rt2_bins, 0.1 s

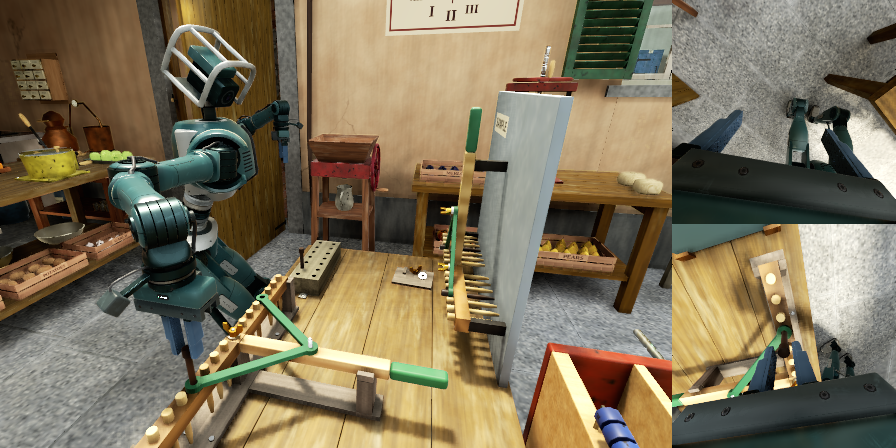R -11 -782 194, 1 0 -100, -86 52 0, 23. L 298 279 278, 0 0 -100, 0 -100 0, 110. Base. Camera 93 -1266 571, 26 89 -37, 96 -28 -1

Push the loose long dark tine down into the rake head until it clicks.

0 129 129 133 128 128 128 202 128 128 128 128 128 128 0 128 128 128
